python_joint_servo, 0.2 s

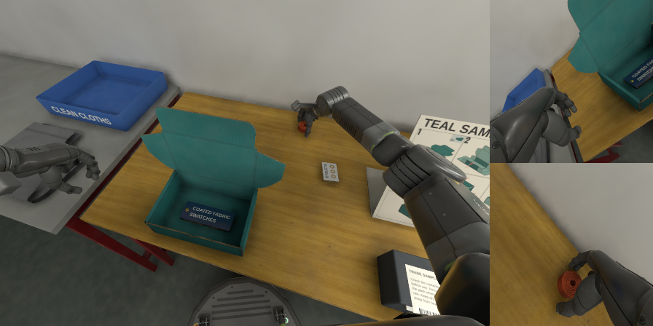R joints 67 30 -62 50 50 -50 22, 695 -299 15, 1 -1 -100, 100 -3 1, 75, tips 15 1 124, 24 91 126, 6 92 126, -10 41 66, -21 39 60. L joints 43 95 -42 127 85 -49 11, 382 344 169, 0 0 -100, -90 43 0, 26, tips 15 -26 124, 24 -67 125, 6 -67 125, -10 -40 66, -22 -39 60. Torso joints 267. Base. Head -5 49. Camera 99 -5 569, 61 -6 -79, -8 -100 1
right.servo_j([1.164, 0.524, -1.073, 0.870, 0.874, -0.873, 0.380])
right.gripper.move(0.075)
right.move_thumb(0.015, 0.001, 0.124)
right.move_index(0.024, 0.091, 0.126)
right.move_middle(0.006, 0.092, 0.126)
right.move_ring(-0.010, 0.041, 0.066)
right.move_little(-0.021, 0.039, 0.060)
left.servo_j([0.752, 1.656, -0.733, 2.209, 1.488, -0.861, 0.185])
left.gripper.move(0.026)
left.move_thumb(0.015, -0.026, 0.124)
left.move_index(0.024, -0.067, 0.125)
left.move_middle(0.006, -0.067, 0.125)
left.move_ring(-0.010, -0.040, 0.066)
left.move_little(-0.022, -0.039, 0.060)
torso.move(0.267)
base.move(0.000, 0.000, 0.000)
head.move(-0.083, 0.851)

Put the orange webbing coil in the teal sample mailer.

right.servo_j([1.164, 0.522, -1.073, 0.865, 0.876, -0.875, 0.377])
right.gripper.move(0.066)
right.move_thumb(0.015, 0.006, 0.124)
right.move_index(0.024, 0.087, 0.126)
right.move_middle(0.006, 0.087, 0.126)
right.move_ring(-0.011, 0.041, 0.066)
left.gripper.move(0.025)
left.move_thumb(0.014, -0.026, 0.124)
left.move_index(0.024, -0.068, 0.125)
left.move_little(-0.021, -0.039, 0.060)
head.move(-0.084, 0.851)
